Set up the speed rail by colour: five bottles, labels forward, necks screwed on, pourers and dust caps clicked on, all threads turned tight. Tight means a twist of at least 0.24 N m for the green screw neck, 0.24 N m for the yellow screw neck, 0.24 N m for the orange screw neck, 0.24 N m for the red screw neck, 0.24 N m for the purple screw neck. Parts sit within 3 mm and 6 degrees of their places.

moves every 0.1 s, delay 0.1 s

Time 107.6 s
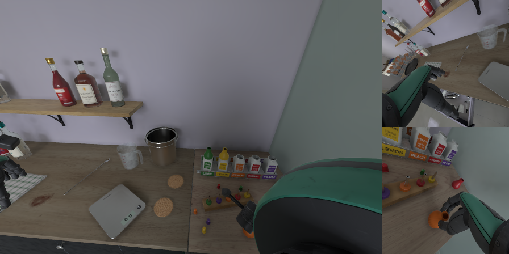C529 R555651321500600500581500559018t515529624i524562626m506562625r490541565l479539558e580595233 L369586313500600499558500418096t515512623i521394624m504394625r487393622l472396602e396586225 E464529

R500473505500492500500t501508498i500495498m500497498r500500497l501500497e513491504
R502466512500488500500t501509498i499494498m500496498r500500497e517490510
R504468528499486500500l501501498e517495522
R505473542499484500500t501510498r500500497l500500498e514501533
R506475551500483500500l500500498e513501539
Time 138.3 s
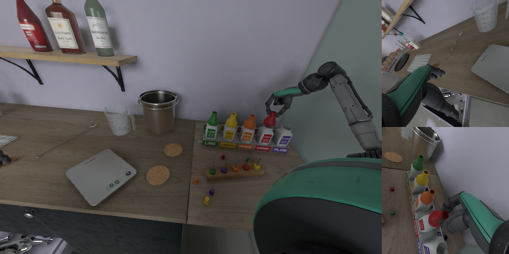C534 R593569386500600500435500576017t515532624i524564625m506564625r490542556l478542551e601556295 L375582304500600499558500418096t515512623i521394624m504394625r487393622l472396602e401589220 E464529

hold
hold
R502502499501500501500t501515495i499491497m500492497r500501500
R503506498501500502500t501518494i499490497m500491496
R502510498501500503500e503504494
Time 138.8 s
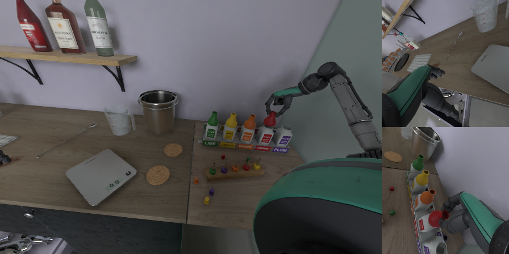C534 R593570385499600501435499576017t515532624i524564625m506563625r490543556l478542551e601557294 L375582304500600499558500418096t515512623i521394624m504394625r487393622l472396602e401589220 E464529

R501511499i498490497e502504495
R500511499
R500509500500502500500
R500506499500512500500
R500502499500523500500
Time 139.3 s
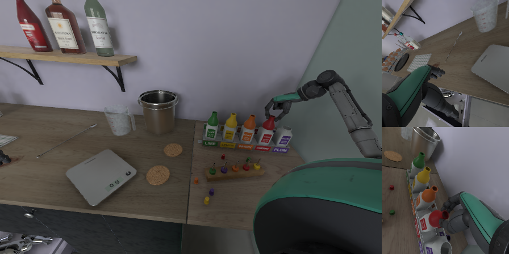C534 R593575385497600501437497577017t515532624i523564625m506563624r490543556l478542551e602560292 L375582304500600499558500418096t515512623i521394624m504394625r487393622l472396602e401589220 E464529

R500502499499536500500
R500502499499544500500
R499502499500549500500e504508485
R499502500500550500500
R499502500500549500500
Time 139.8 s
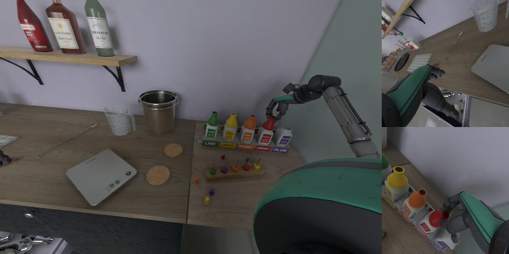C534 R593575385498600503502497600017t514532624i523564625m506564624r490543556l478542551e603566285 L375582304500600499558500418096t515512623i521394624m504394625r487393622l472396602e401589220 E464529

R499502500500549500500
R499502501500550499500t504518494
R500502501499550499500e497473523
R500502501499550500500
R500502500499548500500
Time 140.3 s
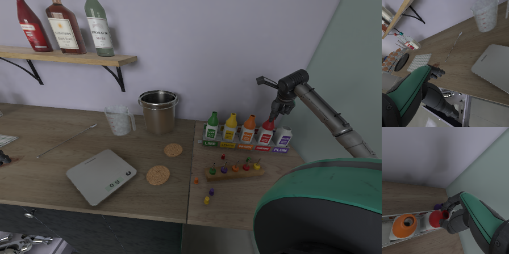C534 R593575385501600504577497563017t514532624i524564625m506564624r490543556l478542551e602555294 L376582304500600499558500418096t515512623i521394624m504394625r487393622l472396602e401589220 E464529

R500502500500542500500
R501501500500533499500t502514496i499492498m500493498
R501501500499520499500t501505499i500497499m500498499
R501501500499507500500t500499500i500501500m500501500
R501501500499499500500t500499500i500502500m500501500
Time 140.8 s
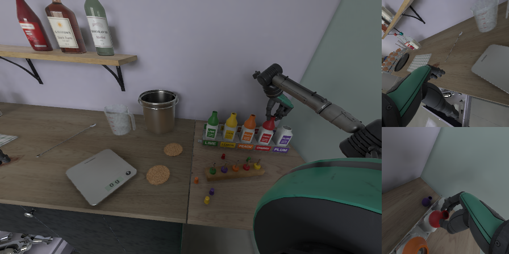C534 R593575385503600502599497512018t514531624i524564625m506564625r490543556l478542551e598544303 L376582304500600499558500418096t515512623i521394624m504394625r487393622l472396602e401589220 E464529

R501500500500494500500t500499500i499502500m500502500
R500500499500487500500t500498500i500502500m500502500
R500500499500481500500t500494500i500505500m500506500r500499501l500499501
R501501500500476500500t501487500i500511500m500511500r500499502e509520483
R501501500500471500500t501484500i500515500m500516500r500498506l501498505
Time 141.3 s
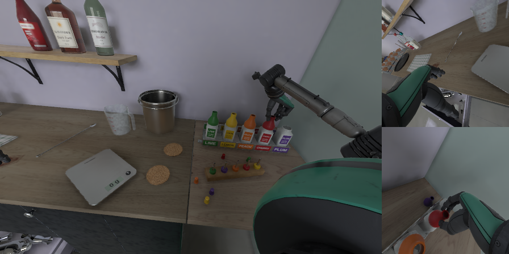C534 R593575385502600502594497533029t514526624i524569625m506570625r490542556l478541551e600551298 L376582304500600499557500418096t515512623i521394624m504394625r487393622l472396602e401588220 E464529

R500501499500463501500t500486500i500513500m500513501r500499504l501499504
R500501499499455501500t500492500l501499506
R501502500499451500500r500498503e506525475
R501502500500451500500r500498503l501499503
R501502500500451500500r500499503l500500502
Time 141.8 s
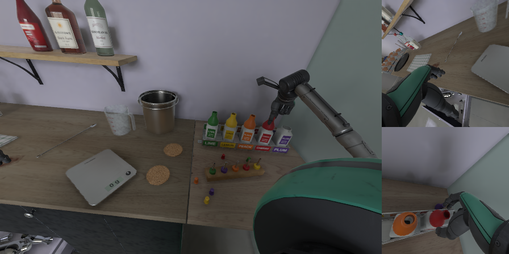C534 R593576385500600501548499588060t515510624i524584625m506585626r490540563l479539558e603563287 L375582304500600499557500418096t515512623i521394624m504394625r487393622l472396602e401589220 E464529

R500501500500451500500l500500501
R500502500500450500500
R501502500500450500500r500501501
R501501500500450499500
R500501500500452499500r500501501e497477521
